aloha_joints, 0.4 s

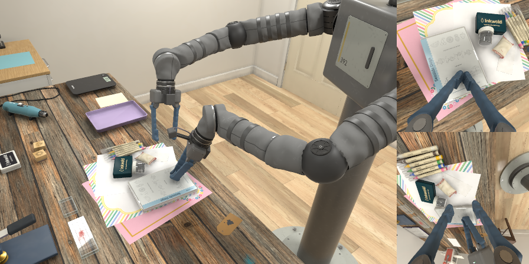R joints 72 26 -78 64 -116 83 -98, 675 -114 857, 10 35 -93, -94 -27 -20, 50. L joints 64 18 -84 81 65 -80 -99, 654 25 793, 46 -8 -88, -18 -98 0, 0. Camera 733 801 1496, -16 -81 -56, -98 18 2
[1.115, 0.318, -1.467, 1.412, 1.133, -1.394, -1.723, 0.00, 1.262, 0.461, -1.366, 1.122, -2.017, 1.443, -1.709, 0.40]

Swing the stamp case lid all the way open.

[1.095, 0.332, -1.486, 1.527, 1.115, -1.468, -1.605, 0.00, 1.250, 0.448, -1.369, 1.134, -2.028, 1.428, -1.678, 0.40]
